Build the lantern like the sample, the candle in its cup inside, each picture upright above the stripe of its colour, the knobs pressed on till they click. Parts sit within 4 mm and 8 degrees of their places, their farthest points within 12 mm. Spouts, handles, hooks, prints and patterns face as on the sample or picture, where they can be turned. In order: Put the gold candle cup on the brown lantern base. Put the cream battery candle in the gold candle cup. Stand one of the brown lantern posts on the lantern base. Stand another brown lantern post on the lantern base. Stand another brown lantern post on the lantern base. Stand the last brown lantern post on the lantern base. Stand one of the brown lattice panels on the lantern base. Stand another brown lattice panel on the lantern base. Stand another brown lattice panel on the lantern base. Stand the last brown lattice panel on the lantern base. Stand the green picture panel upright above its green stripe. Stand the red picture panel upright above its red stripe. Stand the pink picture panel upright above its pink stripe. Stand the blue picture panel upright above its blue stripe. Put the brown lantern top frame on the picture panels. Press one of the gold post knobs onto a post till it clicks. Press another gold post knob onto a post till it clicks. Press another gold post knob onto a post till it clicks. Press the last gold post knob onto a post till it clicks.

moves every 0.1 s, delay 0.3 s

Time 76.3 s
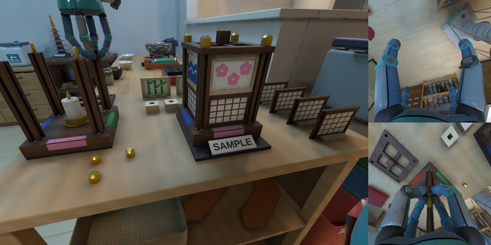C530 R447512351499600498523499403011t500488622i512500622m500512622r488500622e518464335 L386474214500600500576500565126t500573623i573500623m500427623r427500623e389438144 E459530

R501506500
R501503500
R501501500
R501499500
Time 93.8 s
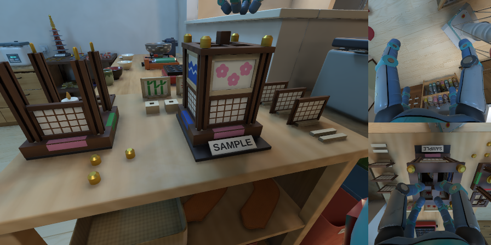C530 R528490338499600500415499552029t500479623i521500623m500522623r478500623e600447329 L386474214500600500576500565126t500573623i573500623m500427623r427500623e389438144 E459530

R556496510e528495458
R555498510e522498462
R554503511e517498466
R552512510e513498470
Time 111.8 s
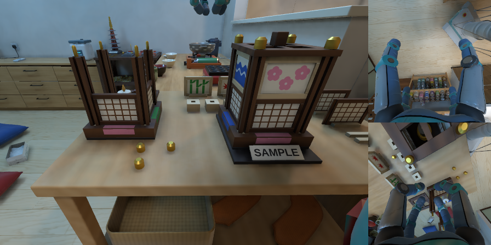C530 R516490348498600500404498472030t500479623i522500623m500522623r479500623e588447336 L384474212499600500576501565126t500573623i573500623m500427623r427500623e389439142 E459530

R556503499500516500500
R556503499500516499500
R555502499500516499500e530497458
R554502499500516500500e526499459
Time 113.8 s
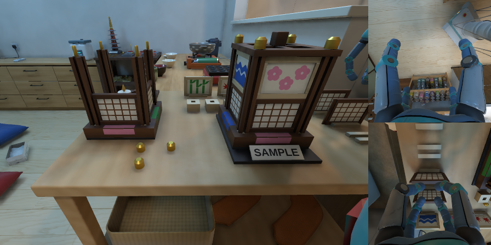C530 R607527348498600500429499570030t500478623i522500623m500522623r479500623e629443285 L384474212499600500576501565126t500573623i573500623m500427623r427500623e389439142 E459530

hold
hold
hold
hold
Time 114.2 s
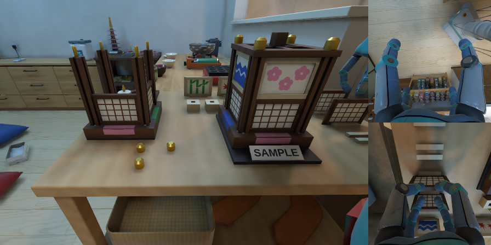C530 R607532348499600500429499570030t500478623i522500623m500522623r479500623e629444287 L384474212499600500576501565126t500573623i573500623m500427623r427500623e389439142 E459530

R500499500
hold
hold
R500507501
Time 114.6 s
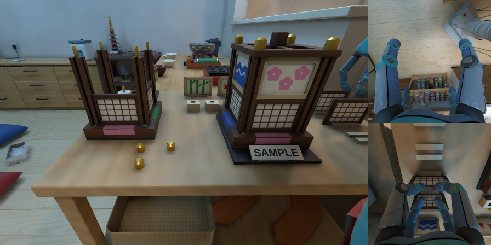C530 R607532348499600500429499570030t500478623i522500623m500522623r479500623e629444287 L384474212499600500576501565126t500573623i573500623m500427623r427500623e389439142 E459530

R500514501500500499500t500504500i495500500m500495500r505500500
R500514501t500505500i494500500
R500511500t500505500m500494500r506500500
Rt500505500i494500500m500494500r506500500
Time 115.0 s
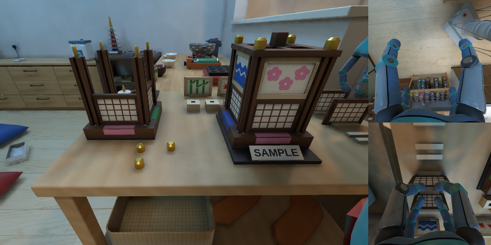C530 R607533348499600500429499570030t500478623i522500623m500522623r479500623e629444288 L384474212499600500576501565126t500573623i573500623m500427623r427500623e389439142 E459530

R501501499t500505500i494500500m500494500r506500500
Rt500505500i494500500m500494500r506500500
Rt500504498i494500497m500494497r506500497
R500499500t500511494i483500490m500483490r517500490
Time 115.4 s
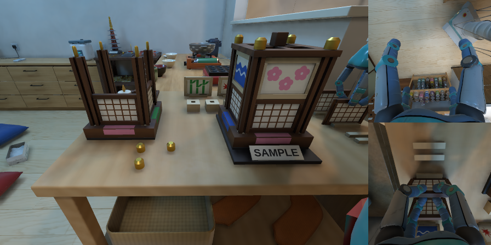C530 R607538348499600500429500570019t500484623i516500624m500516624r484500624e628445291 L384474212499600500576501565126t500573623i573500623m500427623r427500623e389439142 E459530

Rt500518488i474500481m500474481r526500481
R500498500t500519487i472500480m500473480r528500480
R500493500t500518488m500474481r526500481
R500486500i474500482m500475483r526500482
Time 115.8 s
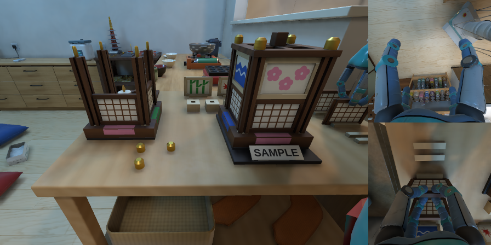C530 R607538348499600500429500570014t500486623i513500624m500513623r487500624e628444291 L384474212499600500576501565126t500573623i573500623m500427623r427500623e389439142 E459530

R499476500t500517489
R496467502
R486462507e501500495
R474462514e499502507
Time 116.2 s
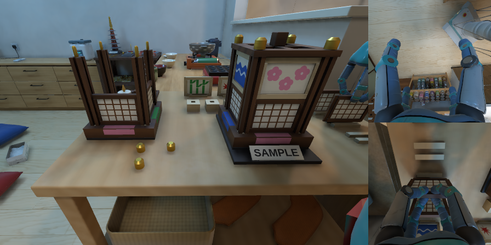C530 R607536348499600500429499570011t500488622i512500622m500512622r488500622e628444289 L384474212499600500576501565126t500573623i573500623m500427623r427500623e389439142 E459530

R463468520e495502520
R458475523
R455481524
R454483524
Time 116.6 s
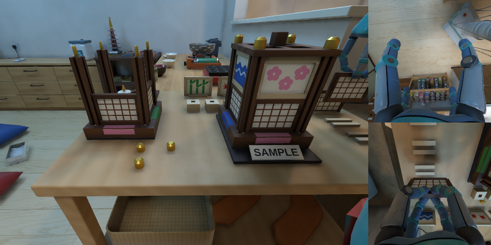C530 R601520351499600500429499570010t500488622i512500622m500512622r488500622e629444288 L384474212499600500576501565126t500573623i573500623m500427623r427500623e389439142 E459530

R454485524
R454485524
R453485523
R453485522
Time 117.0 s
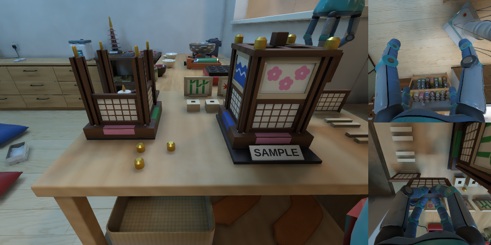C530 R581511361500600500428500570010t500488622i512500622m500512622r488500622e623444302 L384474212499600500576501565126t500573623i573500623m500427623r427500623e389439142 E459530

R452484519
R451484516
R450484512
R449484509e462498525
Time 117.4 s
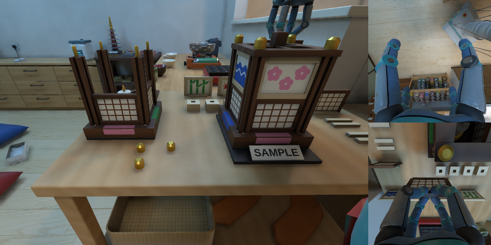C530 R561505371499600500429500570010t500488622i512500622m500512622r488500622e612447319 L384474212499600500576501565126t500573623i573500623m500427623r427500623e389439142 E459530

R449484506
R449483503
R449484499
R449484496
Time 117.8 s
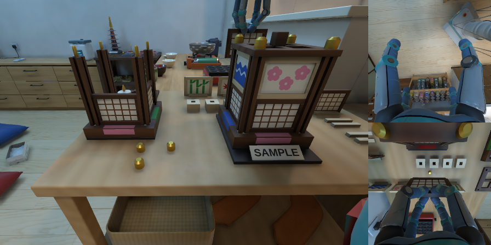C530 R538499377500600499429500570010t500488622i512500622m500512622r488500622e596447332 L384474212499600500576501565126t500573623i573500623m500427623r427500623e389439142 E459530

R448484492
R449484489
R450485487
R450485486e456492501
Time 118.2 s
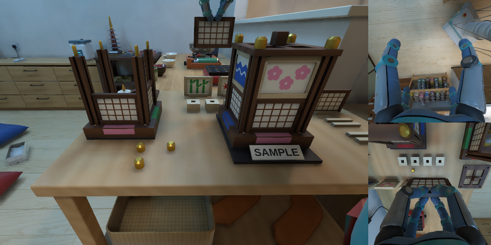C530 R516492376500600499428500570010t500488622i512500622m500512622r488500622e578446339 L384474212499600500576501565126t500573623i573500623m500427623r427500623e389439142 E459530

R450484486
R450484485
R450487485
R451492486
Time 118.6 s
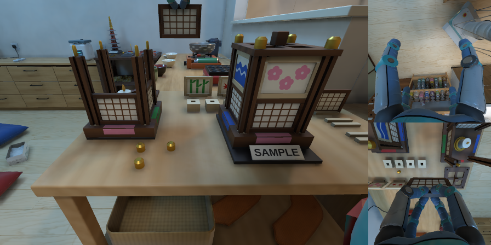C530 R493486371500600499428500570010t500488622i512500622m500512622r488500622e559444341 L384474212499600500576501565126t500573623i573500623m500427623r427500623e389439142 E459530

R457502488
R467511490
R482514494
R495512498
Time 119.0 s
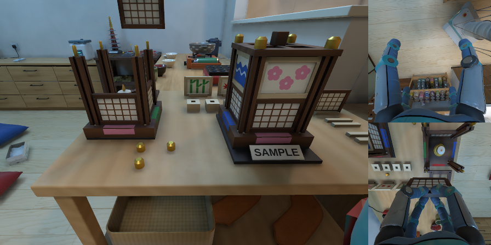C530 R471481365500600499428501570010t500488622i512500622m500512622r488500622e537442338 L384474212499600500576501565126t500573623i573500623m500427623r427500623e390439142 E459530

R500507499
Re502498500
hold
hold
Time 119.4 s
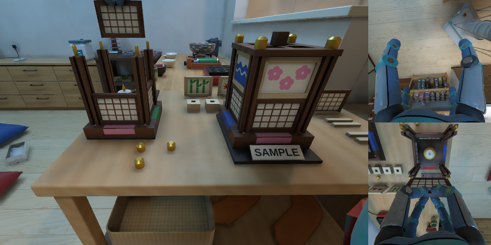C530 R462486362500600499428500570010t500488622i512500622m500512622r488500622e529446336 L384474212499600500576501565126t500573623i573500623m500427623r427500623e390439142 E459530

hold
R501499500
R500500500
R500502499501500500500
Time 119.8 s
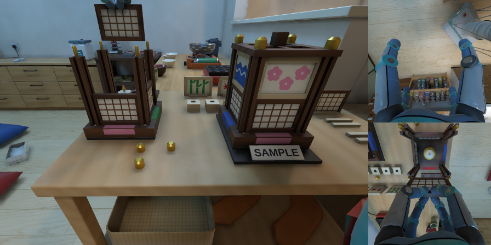C530 R462487362500600499428500570010t500488622i512500622m500512622r488500622e529445336 L384474212499600500576501565126t500573623i573500623m500427623r427500623e390439142 E459530

R500503499
R501503500
R501503500
R501504499
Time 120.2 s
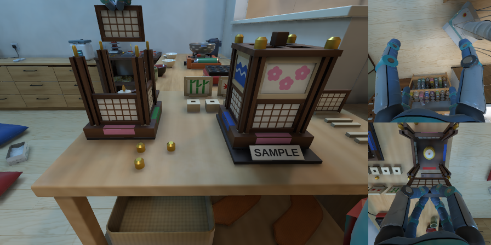C530 R462488362500600500428500570010t500488622i512500622m500512622r488500622e529446336 L384474212499600500576501565126t500573623i573500623m500427623r427500623e390439142 E459530

R501504499
R500503499
R500503499
R500503499
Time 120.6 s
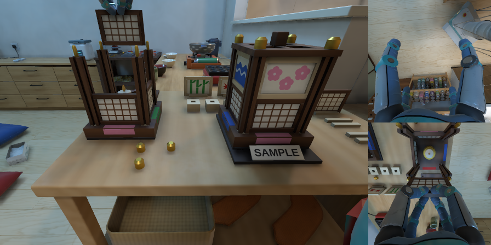C530 R462490362500600500428500570010t500488622i512500622m500512622r488500622e530447337 L384474212499600500576501565126t500573623i573500623m500427623r427500623e390439142 E459530

R501503500
R501503500
R501503499
hold
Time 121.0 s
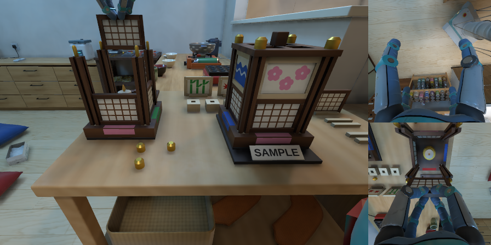C530 R461492362500600500428500570010t500488622i512500622m500512622r488500622e530448337 L384474212499600500576501565126t500573623i573500623m500427623r427500623e390439142 E459530

hold
hold
hold
hold
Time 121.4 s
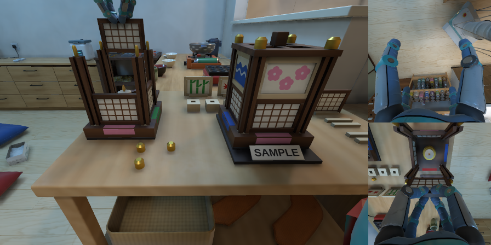C530 R462494362500600500428500570010t500488622i512500622m500512622r488500622e530448337 L384474212499600500576501565126t500573623i573500623m500427623r427500623e390439142 E459530

hold
hold
R501504499
R501512499
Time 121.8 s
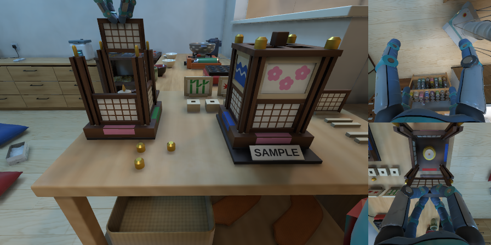C530 R462494362500600500428500570010t500488622i512500622m500512622r488500622e530448337 L384474212499600500576501565126t500573623i573500623m500427623r427500623e390439142 E459530

R501523499
R500531500
R500537500
R500539499e501516503
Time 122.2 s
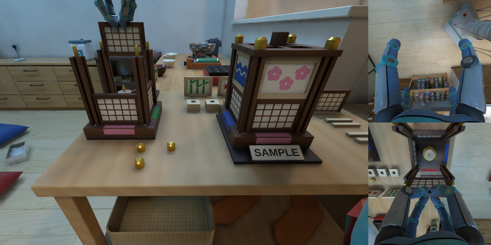C530 R462497362500600500428500570010t500488622i512500622m500512622r488500622e531450338 L384474212499600500576501565126t500573623i573500623m500427623r427500623e390439142 E459530

R501540499
R501537499
R501530499
R500522499
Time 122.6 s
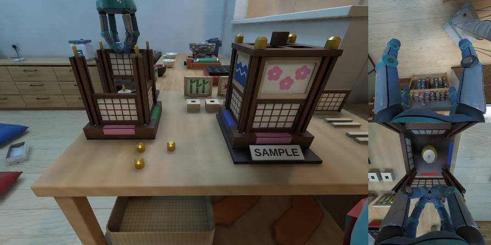C530 R461513362500600500428500570010t500488622i512500622m500512622r488500622e531457340 L384474212499600500576501565126t500573623i573500623m500427623r427500623e390439142 E459530

R500514499
R501508500t500513493i480500487m499480488r520500487
R501503500t500504498i493500497m500493497r508500497
Rt500499500i501500500m500501500r499500500
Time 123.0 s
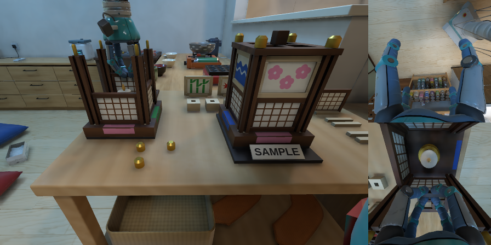C530 R461526362500600500429500570010t500488622i512500622m500512622r488500622e531463340 L384474212499600500576501565126t500573623i573500623m500427623r427500623e389439142 E459530

Rt500498500i502500500m500502500r498500500
Rt500497500i503500500m500503500r497500500
Rt500497499i503500499m500503499r497500499
hold
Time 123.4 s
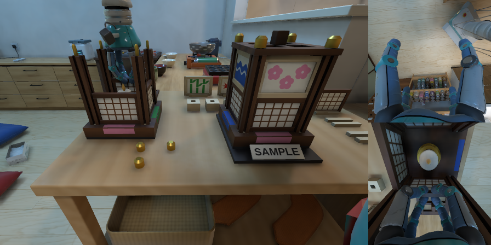C530 R461529362500600500429500570014t500486622i514500623m500514623r487500623e531465341 L384474212499600500576501565126t500573623i573500623m500427623r427500623e389439142 E459530

R500498499
R500492499
R500484500t500499501i502500501m500501501r498500501
R501471500m500502501
R501459499t500498501r498500501
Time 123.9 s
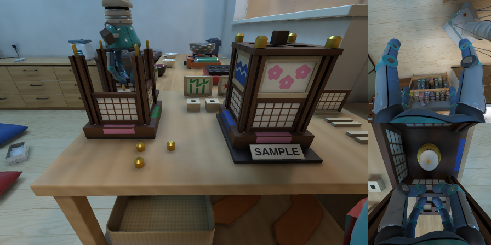C530 R462529362500600500429500570020t500483622i517500622m500517622r483500622e531465341 L384474212499600500576501565126t500573623i573500623m500427623r427500623e389439142 E459530

R501450499e499474497
R503446500i501500500e500472496
R517453504e515476500
R534467508t500497500i503500500m500503500r497500500
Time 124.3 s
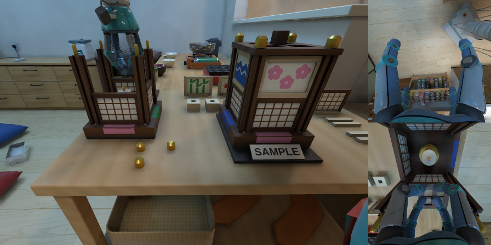C530 R462518362500600500429500570023t500482623i518500623m500518623r482500623e532460340 L384474212499600500576501565126t500573623i573500623m500427623r427500623e389439142 E459530

R547482512
R553495513
R554504512
R554508512
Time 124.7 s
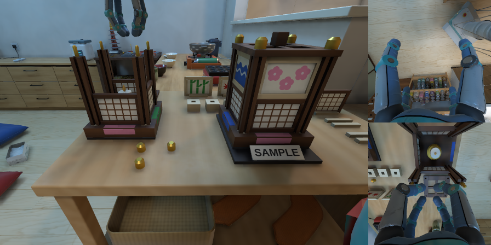C530 R469499364500600500428499570025t500481623i519500623m500519623r481500623e538450340 L384474212499600500576501565126t500573623i573500623m500427623r427500623e390439142 E459530

R554509513e546500498
R554509512
R554508510
R554508509
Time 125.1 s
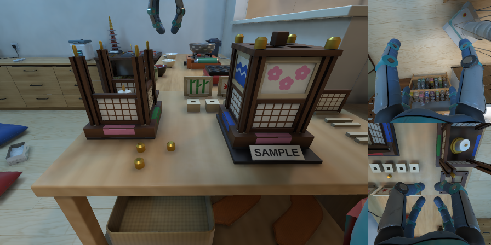C530 R492500370499600500428499570030t500478623i521500623m500521623r479500623e560450343 L384474212499600500576501565126t500573623i573500623m500427623r427500623e390439142 E459530

R555509507
R555509504
R555508502
R555508500
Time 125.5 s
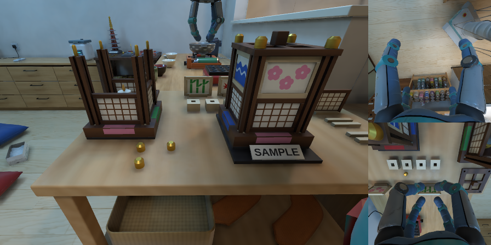C530 R515504375499600500428499570030t500478623i521500623m500521623r479500623e580450340 L384474212499600500576501565126t500573623i573500623m500427623r427500623e389439142 E459530

R555508497
R555508495499500500500
R554508493
R554509492
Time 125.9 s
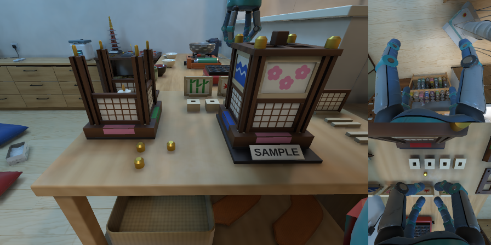C530 R539509377499600501428499570030t500478623i521500623m500521623r479500623e597450332 L384474212499600500576501565126t500573623i573500623m500427623r427500623e389439142 E459530

R555509490
R554508488
R553508487
R553508487
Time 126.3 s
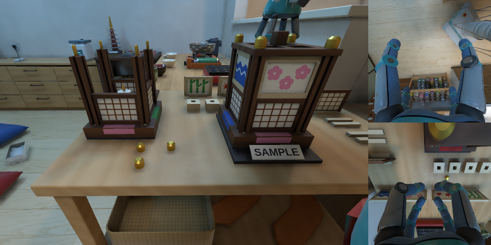C530 R563513374499600500428499570030t500478623i521500623m500521623r479500623e611448320 L384474212499600500576501565126t500573623i573500623m500427623r427500623e389439142 E459530

R553511487e515496474
R551515488e512499479
R542521491
R532526493
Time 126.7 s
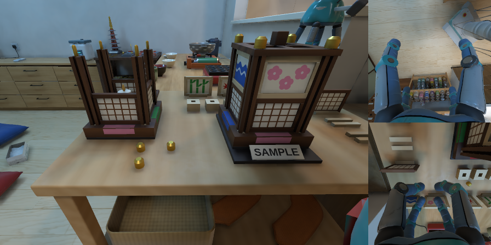C530 R587517369499600500429499570030t500478623i521500623m500521623r479500623e620444307 L384474212499600500576501565126t500573623i573500623m500427623r427500623e389439142 E459530

R517523496500500500500
R505515498
R500507499
hold
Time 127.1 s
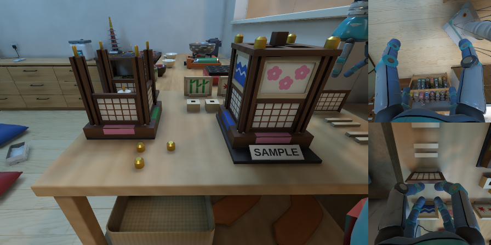C530 R605527366499600500429499570030t500478623i521500623m500521623r479500623e623444301 L384474212499600500576501565126t500573623i573500623m500427623r427500623e389439142 E459530

R500499500
hold
hold
hold
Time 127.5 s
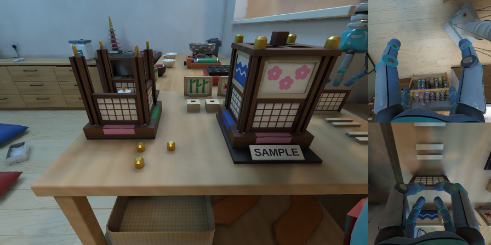C530 R607531365499600500429499570030t500478623i521500623m500521623r479500623e623444302 L384474212499600500576501565126t500573623i573500623m500427623r427500623e389439142 E459530

R500499500
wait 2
R500507501
R500514501t500503500i496500500m500496500r504500500
R500515500t500504500i495500500r505500500
R500511500m500496500r505500500
R501505499t500504500i495500500m500495500r505500500
Rt500504500i495500500m500495500r505500500
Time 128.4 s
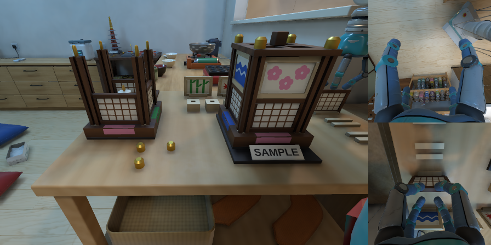C530 R606535366499600500429499570029t500479623i521500623m500521623r479500623e622445304 L384474212499600500576501565126t500573623i573500623m500427623r427500623e389439142 E459530

R500499500t500504500i495500500r505500500
R500499500t500504501i499500500m500495500r506500500
Rt500503499i493500497m500494497r507500497
Rt500510494i483500490m500483491r517500490
